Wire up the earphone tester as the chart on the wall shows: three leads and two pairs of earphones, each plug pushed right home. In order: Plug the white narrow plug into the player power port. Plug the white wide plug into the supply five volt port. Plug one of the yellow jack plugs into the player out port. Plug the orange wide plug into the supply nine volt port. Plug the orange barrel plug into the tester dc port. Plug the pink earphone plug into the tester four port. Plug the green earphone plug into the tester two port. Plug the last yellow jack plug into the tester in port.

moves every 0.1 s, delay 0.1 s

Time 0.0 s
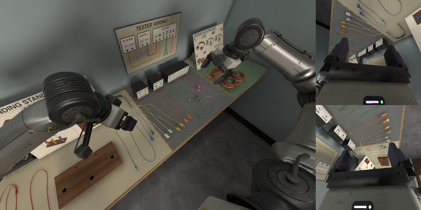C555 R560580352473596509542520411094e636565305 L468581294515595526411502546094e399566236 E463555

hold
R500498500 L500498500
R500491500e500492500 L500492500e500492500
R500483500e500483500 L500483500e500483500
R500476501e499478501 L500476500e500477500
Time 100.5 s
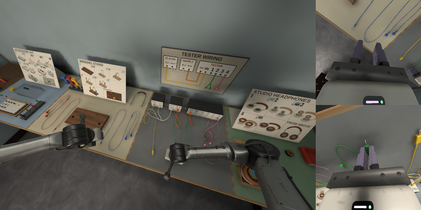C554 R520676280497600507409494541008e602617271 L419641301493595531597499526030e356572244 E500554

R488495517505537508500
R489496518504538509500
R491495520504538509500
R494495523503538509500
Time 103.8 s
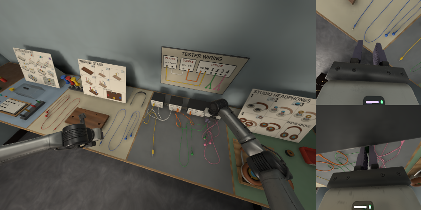C554 R590673341500600499596500474008e609621263 L419641301493595531597499526030e356572244 E500554

R500500501
R501500503
R502500506
R502500507
R501500507
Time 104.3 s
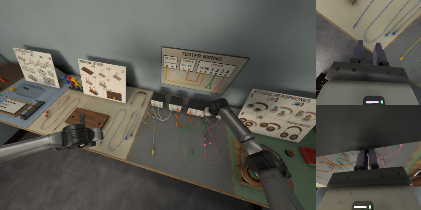C554 R590673343500600499596500473008e608621264 L419641301493595531597499526030e356572244 E500554

R501500507
R501499506501500501500
R501499504
R501499503
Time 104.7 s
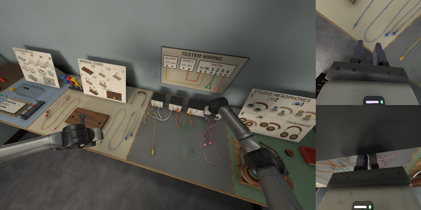C554 R591673345499600500596500474008e607620266 L419641300493595530597499526030e356572244 E500554

hold
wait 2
R501499504
R501499506
R502499508
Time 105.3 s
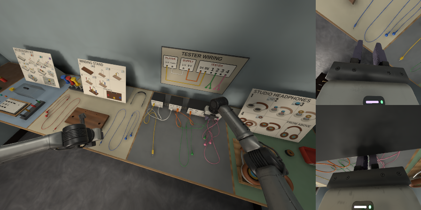C554 R591673346499600499596501474008e606620266 L419641300493595530597499526030e356572244 E500554

R503499510
R503499511
R503499511501500499500
hold
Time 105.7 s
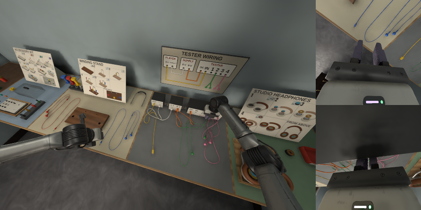C554 R591673348499600498597500474008e605619269 L419641300493595530597499526030e356572245 E500554

hold
hold
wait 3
R502499508
R501499504
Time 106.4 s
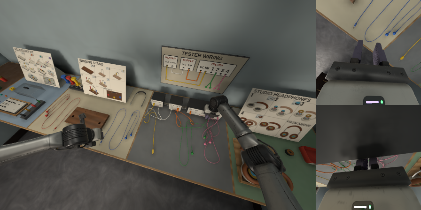C554 R591673348500600498597500474008e605619269 L418641300493595530597499526030e356572245 E500554

R500499500
hold
R499499499
hold
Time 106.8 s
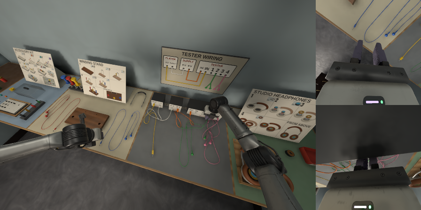C554 R591673347500600500596500474008e605620267 L419641301493595531597499526030e356572244 E500554

hold
R499499499500500500515
hold
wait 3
R501500500
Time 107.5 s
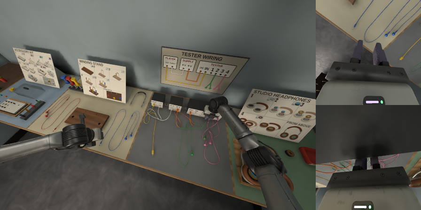C554 R591673347500600500596500474017e606620267 L419641301493595531597499526030e356572244 E500554

hold
R500500500
hold
hold
hold
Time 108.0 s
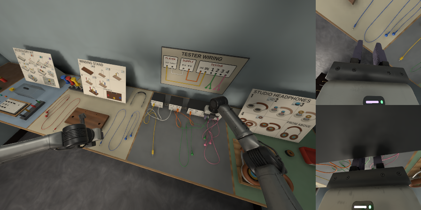C554 R591673347500600500596500474023e606620267 L419641301493595531597499526030e356572244 E500554

R500498499500500500511
R499495498
R497490495501498500500
R493484491502494500500
R485483486503486500500
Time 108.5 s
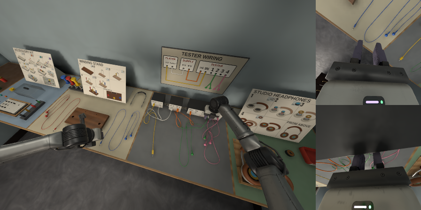C554 R590670345500600501597500476024e609620265 L419641301493595531597499526030e356572244 E500554

R476485483504477500500e515498488
R468490480506469500500
R464494479507463499500
R461496478507460497500
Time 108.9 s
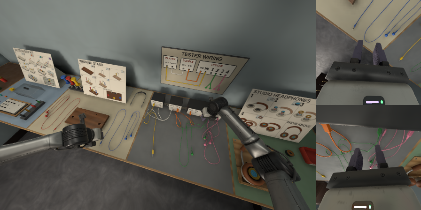C554 R579664338499600508599500512034e614620259 L419641301493595531597499526030e356572244 E500554

R461496479508461496500
R461495479508461495500
R462495479508461494500
R462495479509461493500
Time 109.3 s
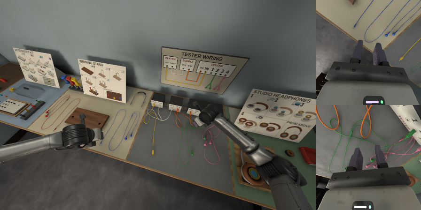C554 R563662329498598519576489565034e616620257 L419641301493595530597499526030e356572244 E500554

R461495479509461492500
R461496478508462491500
R461498478506462491500
R461501478504462491500
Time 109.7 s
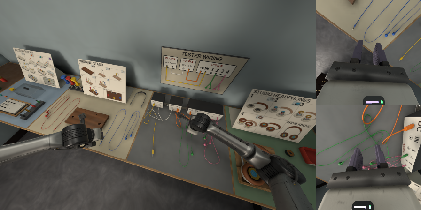C554 R546660319496595530527472592034e614620259 L419641301493595531597499526030e356572244 E500554

R460503478503462490500
R460506477501462490500
R460507476500462491500
R461508476500461491500
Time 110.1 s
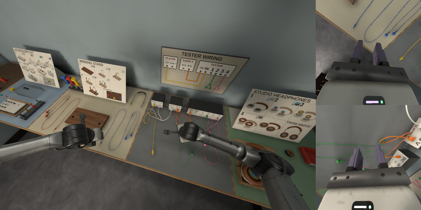C554 R529662310493595530469469590034e607621265 L419641301493595531597499526030e356572244 E500554

R461507476501461492500
R460507476501461492500
R460507476501461492500
R460508477502461493500
